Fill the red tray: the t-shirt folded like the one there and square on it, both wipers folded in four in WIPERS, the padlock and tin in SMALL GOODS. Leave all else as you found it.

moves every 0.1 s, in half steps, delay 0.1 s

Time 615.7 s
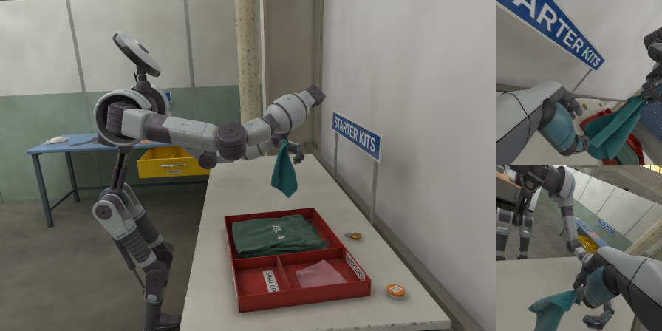C517 R541591665488598513434482573000t519556650i530568653m506568653e481576584 L549631698469535412406500533048t521476653i530408655m506408655e432642764

hold
hold
L496500492t500498500i500502500m500503500
L493502482500502500500t500497500m500501500
L487502471500504500500t501489498i500507499m500504499
L485502465500506500500t500498500i500502500m500502500
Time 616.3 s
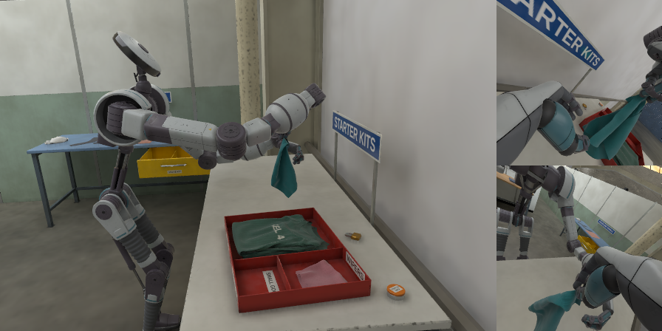C517 R541591665488598513434482573000t519556650i530568653m506568653e481576584 L548631697468534412406500534045t522475653i530409655m506410655e432642764

L484506461500506500500t500494499i500504499m500504499
L484508461500506500500t499503501i500499500m500501500
L484508461
L485506463500504500500i500498501
L483510463
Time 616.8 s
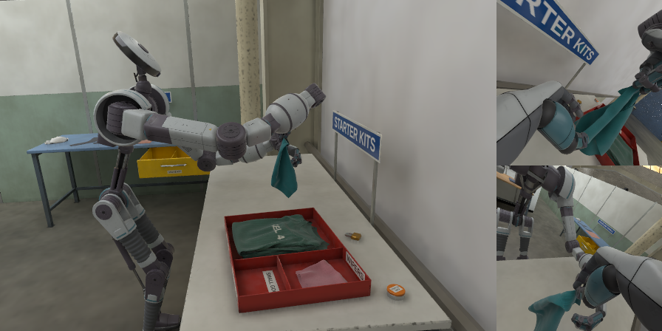C517 R541591665488598513434482573000t519556650i530568653m506568653e481576584 L544632687464535413408500538037t521471653i530413654m506413654e431644760

L483510463498502500500m500499500
L483514463
L485514465
L487514471
L491510480
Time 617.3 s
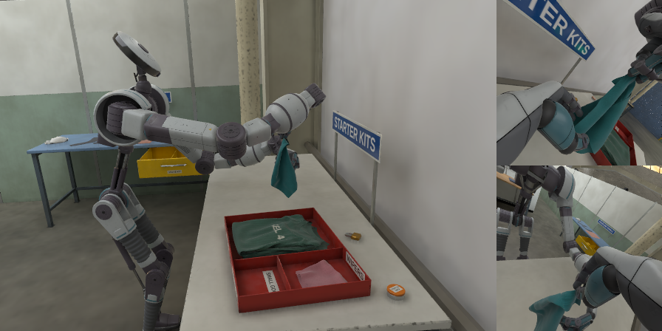C517 R541591665488598513434482573000t519556650i530568653m506568653e481576584 L540635678463534414408500540040t521472653i530412655m506412654e429648756

L496504490
hold
hold
Lt500498500i500502500m500501500
Lt500495500i500506500m500504500
Lt500495500
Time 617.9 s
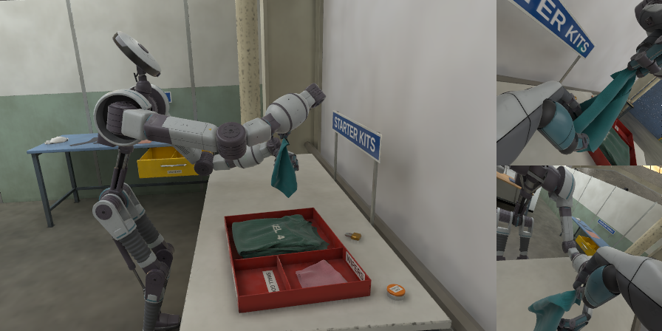C517 R541591665488598513434482573000t519556650i530568653m506568653e481576584 L538637675463534414408500540040t521472653i530412655m506412654e428649755

Lt500495500i500506500m500504500
Lt500496500i500506500m500504500
Lt500496500i500506500m500504500
Lt500496500i500506500m500504500
Lt500496500i500506500m500504500
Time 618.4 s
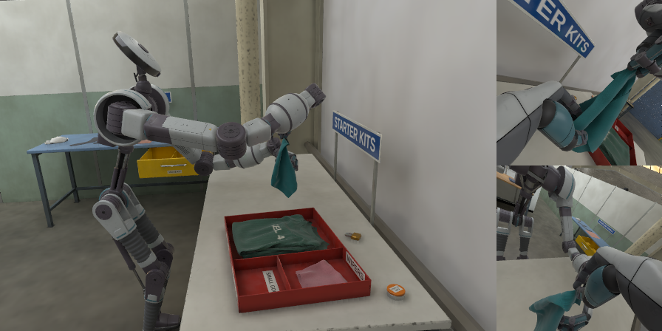C517 R541591665488598513434482573000t519556650i530568653m506568653e481576584 L538637675463534414408500540025t522465653i530421655m506418654e428649755

Lt500496500i500506500m500504500
Lt500496500i500506500m500504500
Lt500496500i500506499m500504500
Lt500495500i500507499m500504500
Lt500495500m500504500
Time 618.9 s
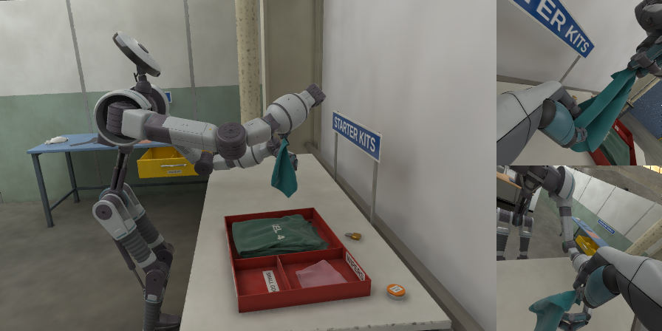C517 R541591665488598513434482573000t519556650i530568653m506568653e481576584 L538637675463534414408500540011t522459653i530430655m506424654e428649755

Lt500495500m500505500
Lt500495500i500504500m500505500
Lt499495500m500505500
Lt499494500i500505500m500505500
Lt500493499m500505500
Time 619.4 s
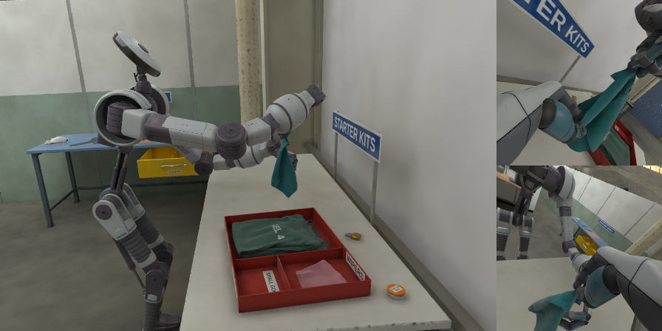C517 R541591665488598513434482573000t519556650i530568653m506568653e481576584 L538637675463534414408500540000t522454654i530435655m506431654e428649755

Lt500491499m500505500
Lt500496499i499503499m500505500
Lt501491497i499507498m500501499
Lt502480493i499515494m501505497
Lt503470488i499521491m501508495
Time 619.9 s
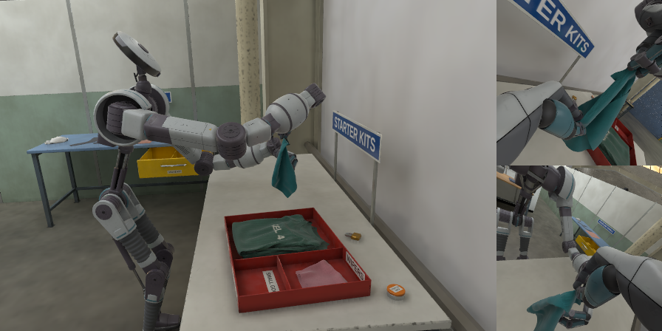C517 R541591665488598513434482573000t519556650i530568653m506568653e481576584 L538637675463534414408500540000t521452655i530435656m505437655e428649755

Lt504467486i498523490m501509495
hold
hold
hold
hold
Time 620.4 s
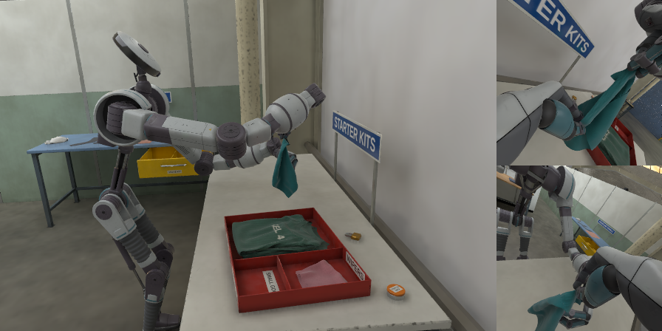C517 R541591665488598513434482573000t519556650i530568653m506568653e481576584 L538636675463534414408500540000t521450654i531436655m506438653e428649755

hold
hold
hold
hold
R498500500498502500500 L498498506504500498500
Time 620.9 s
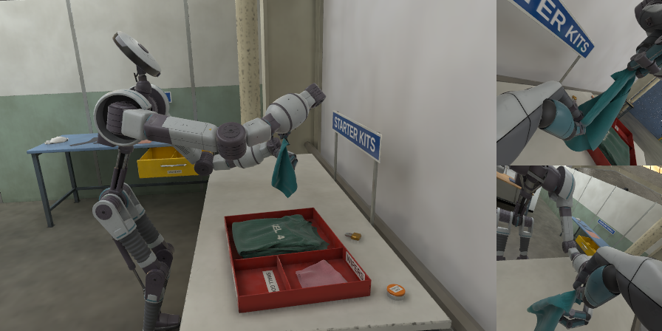C517 R541591665488598513434482573000t519556650i530568653m506568653e481576584 L538637675463534414408500540000t521450654i531436655m506438653e428649755

R496504498498506500500 L495498514508498496500
R494506496498508498500e493502480 L495496520512496496500
R494508494500508498500 L493498520512496496500
R494504494500510500500 L493492520514496495500
R494510496500510500500 L491496520514496495500
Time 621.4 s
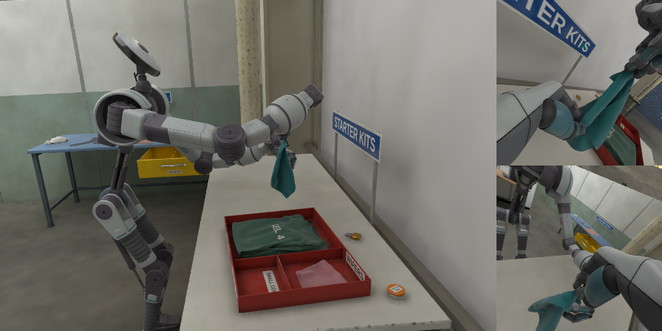C517 R540592664490599512437484576000t519556650i530568653m506568653e480577580 L538636678466541416407500538000t521450654i531436655m506438653e427647760

R494510496498512500500 L491490524516496495500
R494510496498512500500 L491488524516496495500
R492510494498512500500 L491488524518496493500
R492510494498514498500 L491486524518496493500
R490510494498514498500 L491482524520496493500
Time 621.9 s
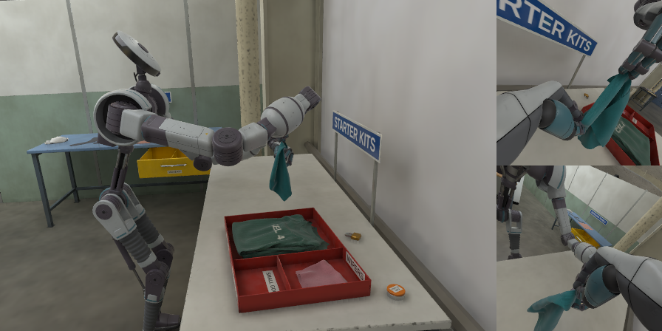C517 R538595663491599512446485583000t519556650i530568653m506568653e478580575 L535634684471555422406499534000t521450654i531436655m506438653e425645768

R490512494500514500500 L489482522520496493500
R490514492498516500500 L489480522520494491500
R492514492498516500500 L489478520520494491500
R490510494498514498500e485504469 L489474518522494493500
R490512494498516498500 L489476516522496493500
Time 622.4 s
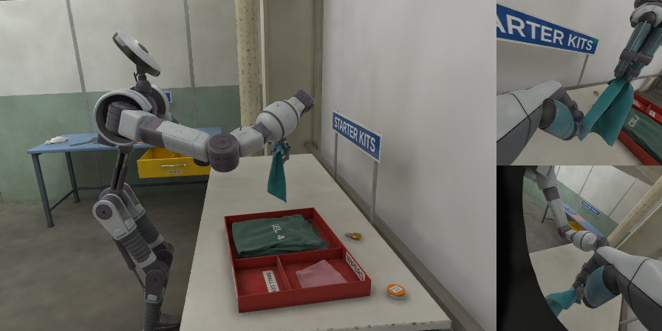C517 R536598661494599511458487590000t520556650i530568653m506568653e474584567 L533630691480571432404501529000t521450654i531436655m506438653e424640777

R490514494498516500500 L489476516522496493500
R490514492498516500500 L489476516522494491500
R490512494498516498500 L491474514522494491500
R490512494498516498500 L490476512520494493500
R490512494498514500500 L490474508520496493500
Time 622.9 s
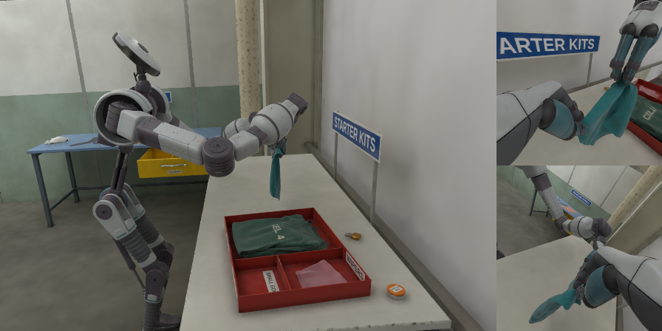C517 R533602659496600509471490595000t520556650i530568654m506568653e470586560 L531624696489584448403502524000t521450654i531436655m506438653e425634783

R492512494498514500500 L490474508520496493500
R494512494498514500500 L492476506520494493500
R492512494498514500500 L492476504520494493500
R492510494498514498500 L490476500518496493500
R492510494498512498500 L492476500518496495500
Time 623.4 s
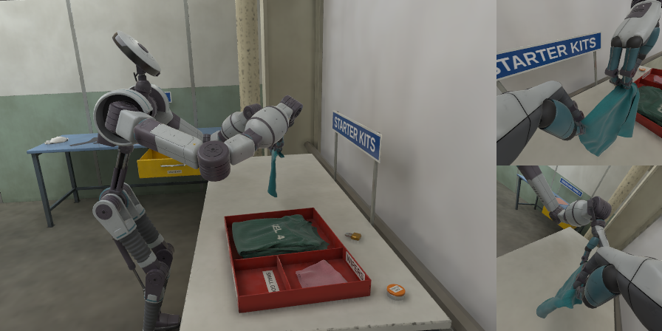C517 R531605658498600507484492598000t520556650i530569654m506568653e466588554 L529618698497593464402505520000t521450654i531436655m506438653e429628786

R492508494498512500500 L492478500516496495500
R494508494500512500500 L494478500516496495500
R494508496500510498500 L494480500514496495500
R496508494498508498500 L494482496512498494500m500507497
R496506496498508500500 L494484496512498496500
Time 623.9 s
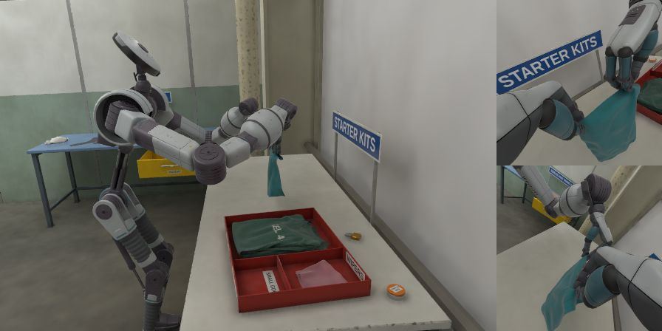C517 R529607657499600507494493600000t520556650i530569654m506569654e463589550 L527612698504597478402508517000t521450654i531436656m506438653e434623787

R496506496498508500500e495494486 L496486498510498496500
hold
R500502496 L500498500502500500500
L500498502
hold
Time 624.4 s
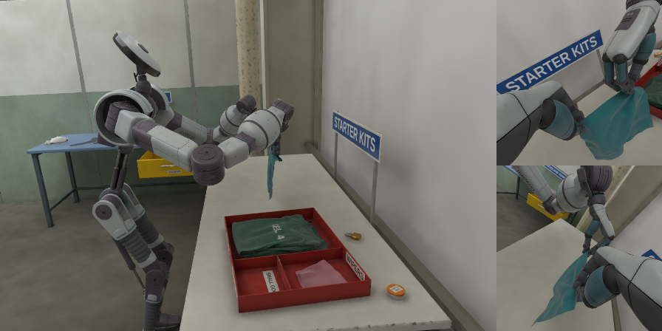C517 R528609656500600506499494600000t520556650i530569654m506569654e462589547 L526609698507599485402509516000t521450654i531436656m505439653e437621786

hold
hold
hold
hold
hold
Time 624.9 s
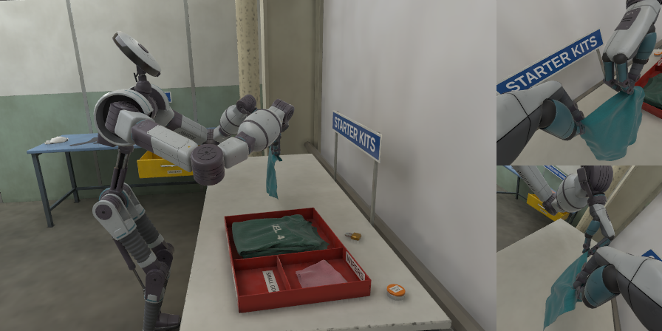C517 R528609656500600506499494600000t520556650i530569654m506569654e462589547 L526609698506599485402509516000t521450654i531436656m505439653e437621786

hold
hold
hold
hold
hold
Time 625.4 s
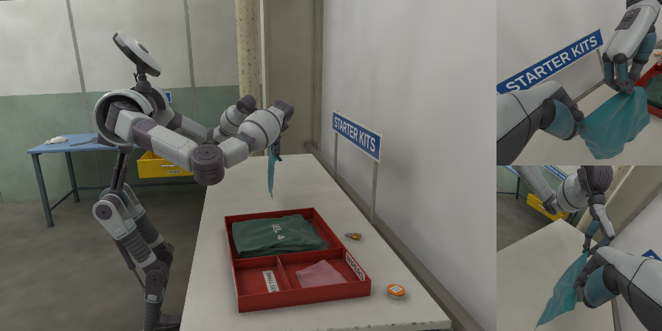C517 R528609656500600506499494600000t520556650i530569654m506569654e462589547 L526609698506599485402509516000t521450654i531436656m505439653e437621786

hold
hold
hold
hold
hold
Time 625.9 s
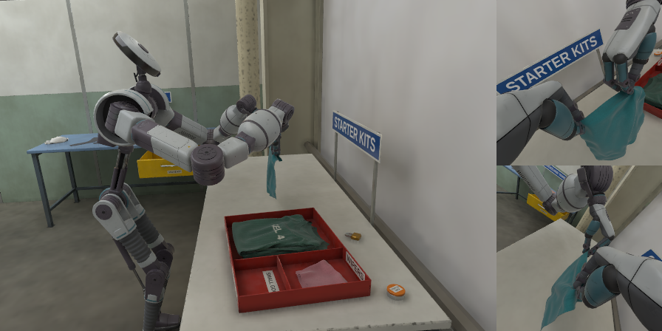C517 R528609656500600506499494600000t520556650i530569654m506569654e462589547 L526609698506599485402509516000t521450654i531436656m505439653e437621786

hold
hold
hold
hold
hold
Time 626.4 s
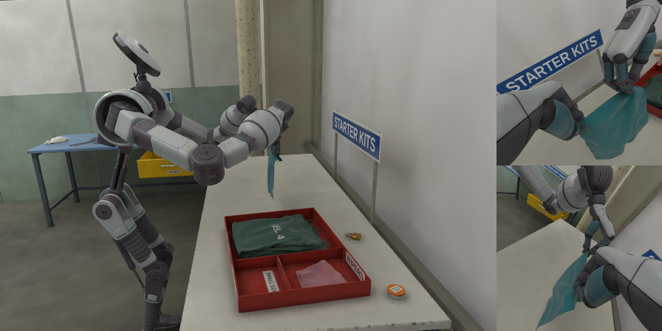C517 R528609656500600506499494600000t520556650i530569654m506569654e462589547 L526609698506599485402509516000t521450654i531436656m505439653e437621786

hold
hold
hold
hold
hold
hold
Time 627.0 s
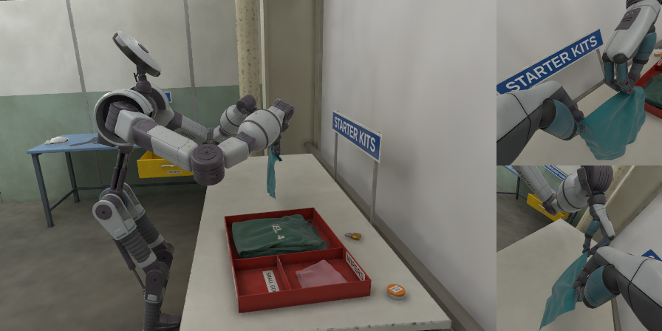C517 R528609656500600506499494600000t520556650i530569654m506569654e462589547 L526609698506599485402509516000t521450654i531436656m505439653e437621786

hold
hold
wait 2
R510502498 L510500502
R520506499 L520500503500500500500
R534512501 L534502505502500500500
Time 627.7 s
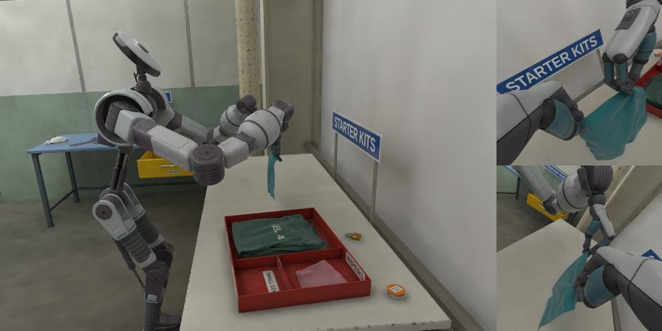C517 R529609656500600506499494600000t520556650i530569654m506569654e462589548 L527609698506599485402509516000t521450654i531436656m505439653e437621786

R542516504 L542504506
R544518506 L546508508502500500500
R544520506 L546512510
R542522508 L544512510502500498500
R540524508 L544514512502500498500
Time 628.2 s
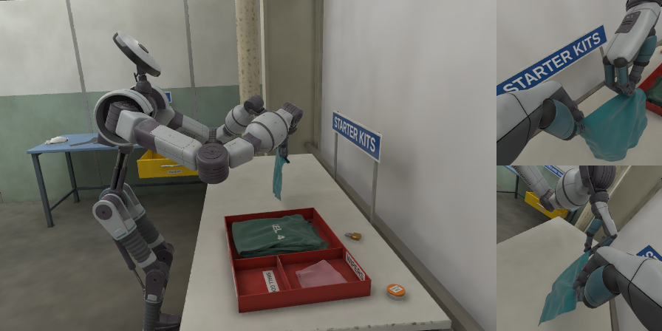C517 R539613658500600506499494600000t520556650i530569654m506569654e466590554 L537611699506599487402508516000t521450654i531436656m505439653e441619783

R538528510 L539520514
R534530509 L531526513
R514530507 L504528508
R490528502 L478524503
R468522497e483508475 L460516500e471512523
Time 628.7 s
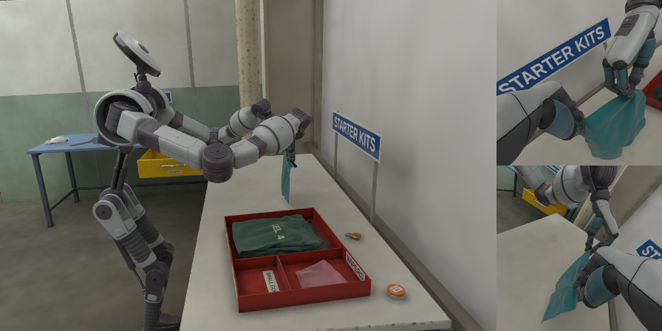C517 R547619661500600506499494600000t520556650i530569654m506569654e469592561 L545617702506599488402508516000t521450654i531436656m505439653e442620781

R458516494 L454512500
R454514494 L454514500
R456520494 L456520500
R460520496 L460520500
R460522496 L460520500
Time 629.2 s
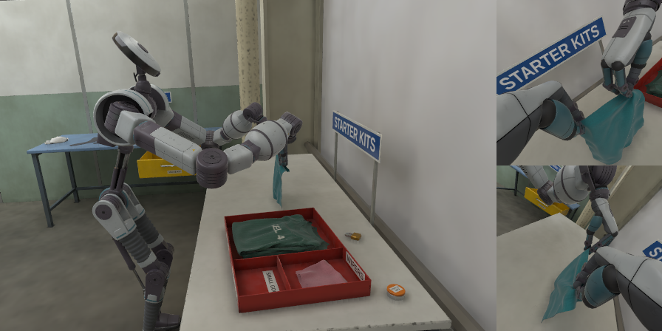C517 R537624660501600506499494600000t520556650i530569654m506569654e464595554 L535621701507599488402509516000t521450654i531436656m505439653e435623786

R458524496 L458524500
R458526494 L458524500
R460528494 L460524498
R462526496 L462526500
R464530497 L464528501
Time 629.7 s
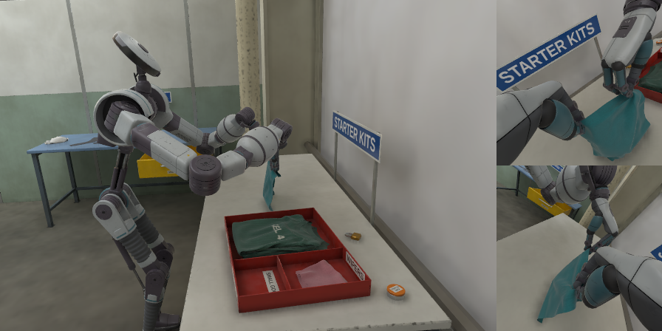C517 R526630660501600506499494600000t520556650i530569654m506569654e458599548 L523627701507599488402509516000t521450654i531436656m505439653e427627790

R464530495e479508477 L464530501
R464532495 L464530501
R464532497 L464530501
R464534497 L464532501
R466534497 L466532501
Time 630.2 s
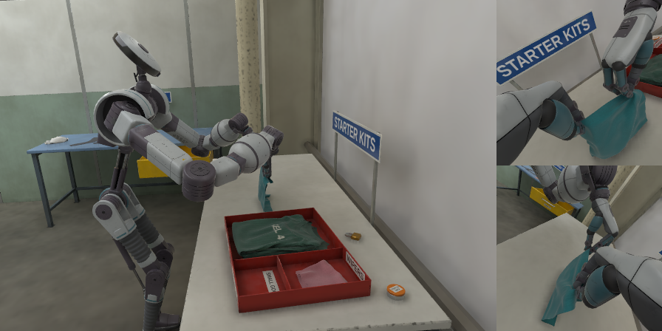C517 R516638659500600506499494600000t520556650i530569654m506569654e452603543 L514635700507599488402509516000t521450654i531436656m505439653e418631793

R466536497 L466534501
R468536495 L466532499
R468536495 L466534501
R468534497 L468534501e465504515
R466536497 L466534501e465504515
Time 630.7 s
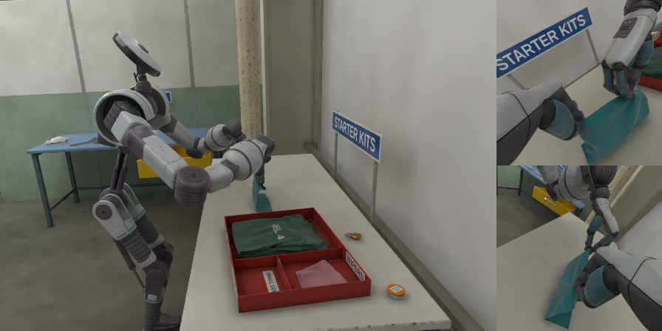C517 R507646659500600506499494600000t520556650i530569654m506569654e446606539 L505643700507599488402509516000t521450654i531436656m505439653e409635795

R468534497 L468532501e465506513
R474532495 L474528499
R484522495 L482520501
R492512498 L490512502
R496506498
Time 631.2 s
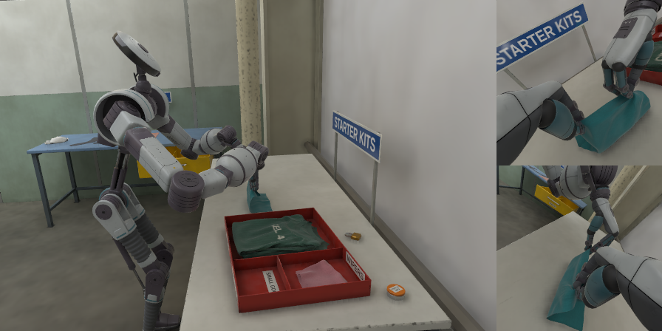C517 R500654659500600506499494600000t520556650i530569654m506569654e442609537 L498650700507599488402509516000t521450654i531436656m505439653e402636798

hold
hold
hold
R492504500 L490502504500498498500
R484504501 L480504505500496498500
R472508501 L468508507502492496500
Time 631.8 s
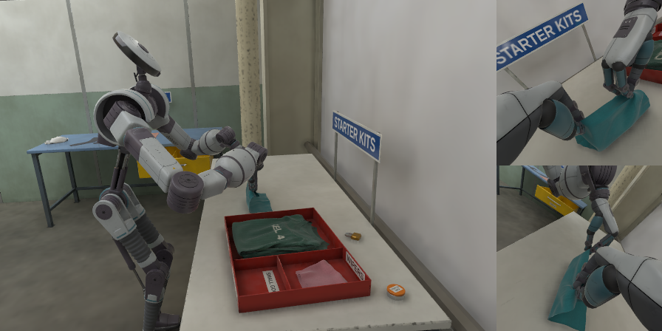C517 R498655659500600506499494600000t520556650i530569654m506569654e441610536 L496651700508599489402510515000t521450654i531436656m505439653e401636798

R464508503 L458510506502490496500
R460512502 L452516506502490494500
R462512502e487498487 L454516506502490494500
R462516504 L456518508504490496500
R464516505 L456520508504490496500
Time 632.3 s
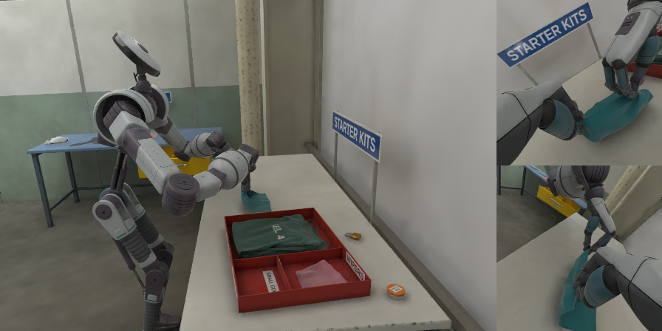C517 R489657660500600506499494600000t520556650i530569654m506569654e438611534 L486655701513599491401514507000t521450654i531436656m505439653e391639799

R464520505 L458524508504490498500
R464518505 L458524506502490498500e462508502
R464522505 L460526506502490498500e462508502
R464524505 L460528506504490496500e460508500
R466522503 L460528504504492496500
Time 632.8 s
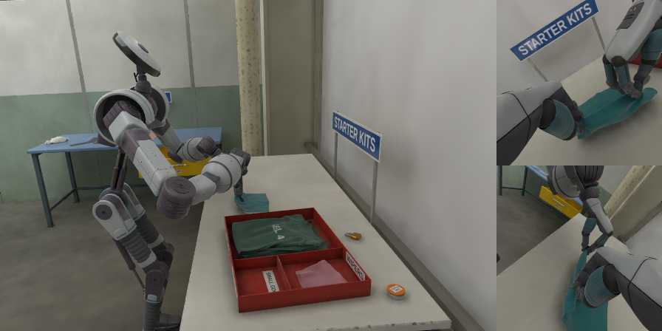C517 R479662662500600506499494600000t520556650i530569654m506569654e434613532 L475661703517599496401517498000t521450654i531436656m505439652e381641800

R466522503 L462528504504494496500
R466526505 L462530504504494496500
R468526505 L464530505504494498500
R474522503 L472526503504496498500
R482516501 L480518501
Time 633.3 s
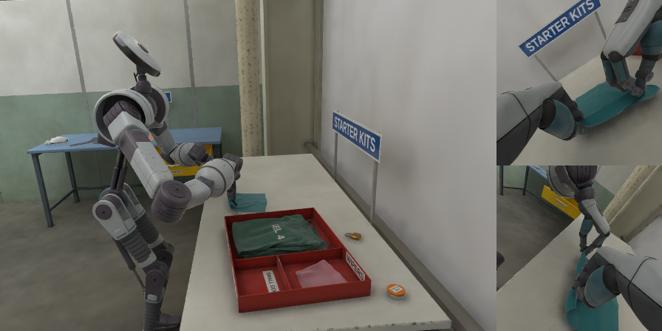C517 R470668663500600506499494600000t520556650i530569654m506569654e430616531 L465668705520598500402520493000t521450654i531436656m505440652e369643799

L490510502
hold
R500502498 L500500500500498500500
L500500500
hold
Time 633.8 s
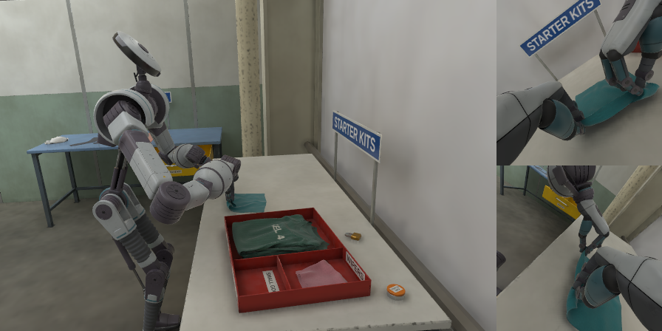C517 R468669663500600506499494600000t520556650i530569654m506569654e429617531 L463670705520598501402521492000t521450654i531436656m505440652e366644799

R500498500 L500498502500502500500
R502492502498502500500 L504490504500504500500
R502484506498504500500 L508482506500508502500
R506474510498506500500 L516472509500512506500e533470529
R508468512498508500500 L524464511500516508500
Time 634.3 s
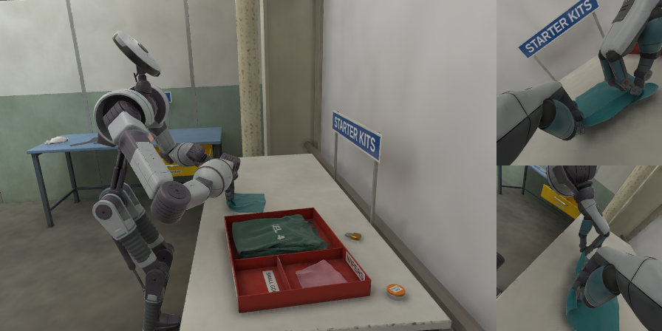C517 R468668664500600505500495600000t520556650i530569654m506569654e429616531 L464668705520598501402520495000t521450654i531436656m505440652e368642801

R516466511498506500500 L530462511500518510500
R524470507 L534466509500516510500
R532474501 L538468506500510510500
R536482499500502500500 L542472504500504510500
R538488500 L544478502500502510500
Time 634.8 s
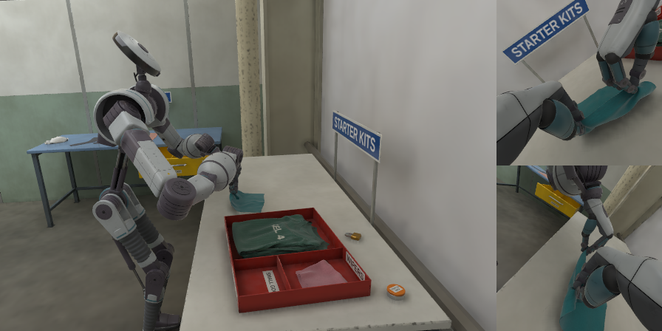C517 R474659666500600504504496600000t520556650i530569654m506569654e434615534 L472659707511599499401511508000t521450654i531436656m505439653e380635806

R540494500 L546484502502500510500
R542500500 L548490502502500508500
R542504498 L550498500500500510500
R540508496e516494509 L548506500500500510500
R538512496 L548508500502500510500
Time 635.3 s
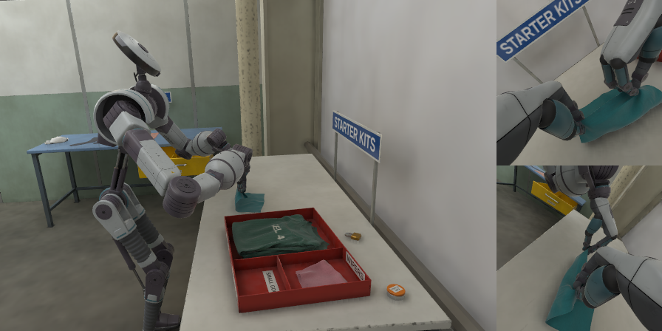C517 R485658666500600504505496600000t520556650i530569654m506569654e438614537 L484657707502600499400502508000t521450654i531436656m505439653e393636802

R538514496 L546514498502500508500e541500482
R538516498 L546516498502500508500
R536518497 L542522498500500508500
R534524495 L540526498500500508500
R532526495 L536532497500500508500
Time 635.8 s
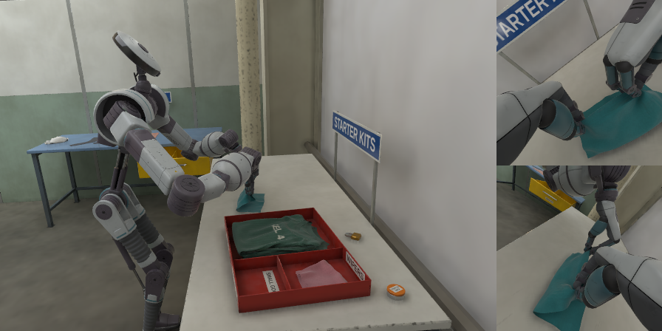C517 R495663665500600504505496600000t520556650i530569654m506569654e441614540 L496661707494600500400494508000t521450654i531436656m505439653e403637796

R530528497 L534532497502500508500
R528530497 L532536499502500506500
R526530497 L528536499500500504500
R520526499 L520532499500500504500
R512518500 L514524501
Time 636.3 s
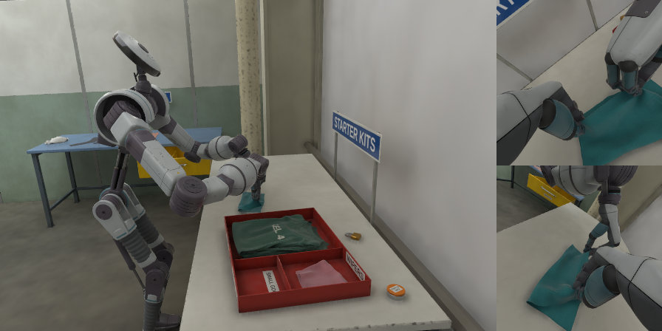C517 R502670665500600504505496600000t520556650i530569654m506569654e442617543 L504670706487599501401487508000t521450654i531436656m505439653e408639791

R506508498 L506512500
L500504500500500500500
R500500498 L500500500
hold
L500500500
R500498498496500500500 L500498498
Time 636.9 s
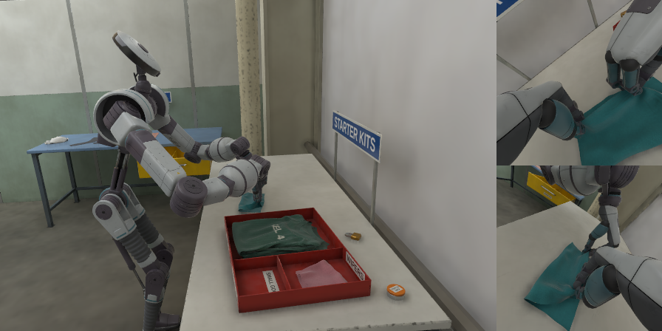C517 R504672665500600504505496600000t520556650i530569654m506569654e442617544 L505673706486599501401486508000t521450654i531436656m505439653e409640789

R498492496490500502500 L500498494500502500500
R498488494484502501500 L500496492
R498488494478504501500 L500496490500502500500
R498492494474504501500 L500496488500504500500
R500494496474502501500 L502498490500506500500
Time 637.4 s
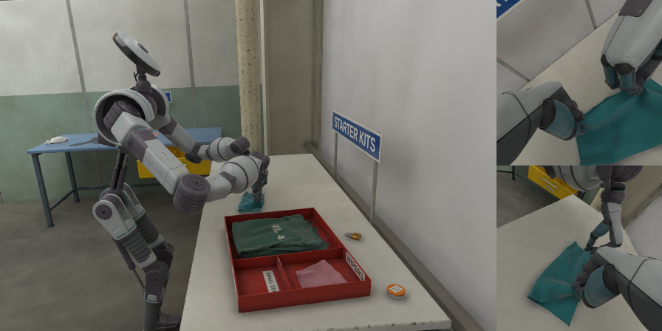C517 R503670663500600493506507600000t520556650i530569654m506569654e446615545 L505672704486599501401486509000t521450654i531436656m505439653e410640788

R500498498476502503500 L506504494
R500500498476504503500 L506508498
R500508500474504503500 L506510502
R502512500476502501500 L506510508
R502516502484502501500 L506512512
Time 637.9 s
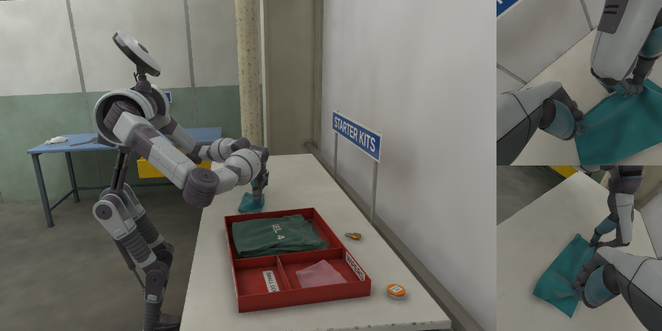C517 R503669662498596474508527596000t520556650i530569654m506569654e454611553 L506673702486599502402486511000t521450654i531436656m505439653e411641787

R502518504 L503510514
R502520506500500500500e502502506 L503510514
R502516508506500498500 L503508514
R504514508514500499500 L505508516
R502516506520502499500 L503508514
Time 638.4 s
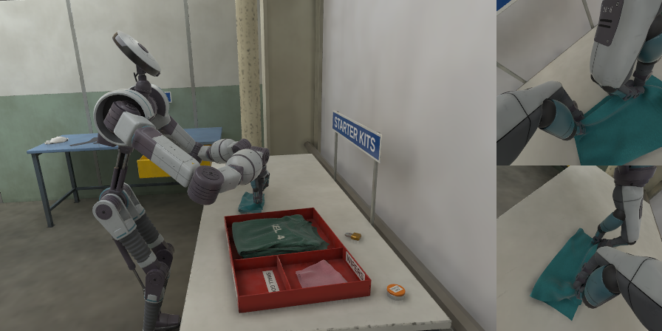C517 R504673663497594466509535593000t520556650i530569654m506569654e456611557 L507675704486599502402486511000t521450654i531436656m505439653e410640788

R502512504518502497500 L504506512
R502508504514500497500 L504504508
hold
R500502500504500500500 L502502504
hold
